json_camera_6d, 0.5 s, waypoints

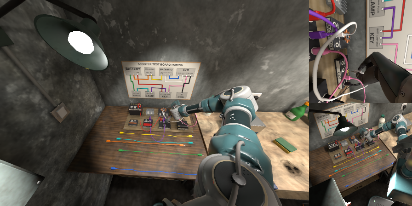R 205 50 868, 61 24 75, -45 -68 58, 0, tips 15 37 123, 16 58 125, 7 45 63, -10 43 56, -22 42 51. Base. Camera 718, 0 -75 -66
{"arm": {"position": [0.205, 0.050, 0.868], "rotation": [-0.652, 0.696, 0.302, -0.450, -0.676, 0.584], "gripper": 0.000, "thumb": [0.015, 0.037, 0.123], "index": [0.016, 0.058, 0.125], "middle": [0.007, 0.045, 0.063], "ring": [-0.010, 0.043, 0.056], "little": [-0.022, 0.042, 0.051]}, "base": [0.000, 0.000, 0.000]}

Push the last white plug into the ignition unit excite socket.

{"arm": {"position": [0.205, 0.073, 0.890], "rotation": [-0.637, 0.715, 0.288, -0.453, -0.650, 0.611], "gripper": 0.000, "thumb": [0.020, 0.067, 0.108], "index": [0.022, 0.028, 0.109], "middle": [0.007, 0.045, 0.063], "ring": [-0.010, 0.043, 0.056], "little": [-0.021, 0.041, 0.051]}, "base": [0.000, 0.000, 0.000]}
